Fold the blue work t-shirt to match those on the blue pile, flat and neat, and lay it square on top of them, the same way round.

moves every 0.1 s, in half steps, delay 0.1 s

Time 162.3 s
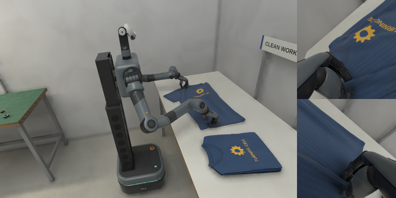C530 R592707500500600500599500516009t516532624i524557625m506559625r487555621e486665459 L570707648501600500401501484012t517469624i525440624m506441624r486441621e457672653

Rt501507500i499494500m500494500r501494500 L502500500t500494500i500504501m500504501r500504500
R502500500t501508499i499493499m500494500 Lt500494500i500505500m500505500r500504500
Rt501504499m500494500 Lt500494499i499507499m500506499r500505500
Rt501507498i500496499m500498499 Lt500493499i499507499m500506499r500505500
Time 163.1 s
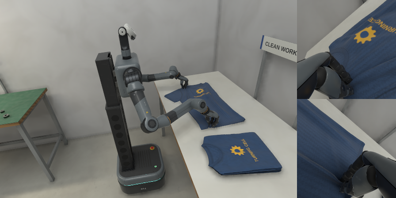C530 R593707500501600500599499516000t516536625i524552625m506553626r487548621e487665459 L571707648501600500401501484002t516466625i524448625m506448626r487452621e457672653

Lt503476491i499513495
Lt503476491
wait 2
R500496498 L502494500
R502490498500502498500 L502486500
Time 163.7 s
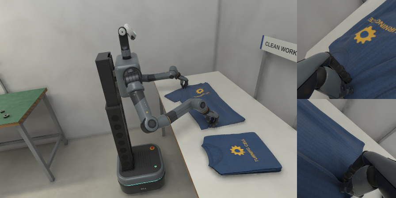C530 R593707500501600500599499516000t516536625i524552625m506553625r487548621e487665459 L571707648501600500401501484001t516465625i524448625m506447626r487452621e457672653

R504484500 L504482500
R504480500 L504478500500502498500
R504478500500500498500 L504476502
R504478500 L504478502500500498500
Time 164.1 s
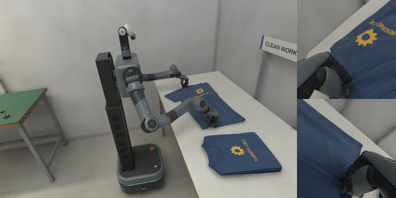C530 R594704500501600500599499515000t516536625i524552625m506553625r487548621e487665459 L571703648502600500401502485001t516465625i524448625m506447626r487452621e458672654

R504478500 L504480500
R504478500500500498500 L504480500
R504482499 L504482500
R502486498e505492491 L502484500500500498500
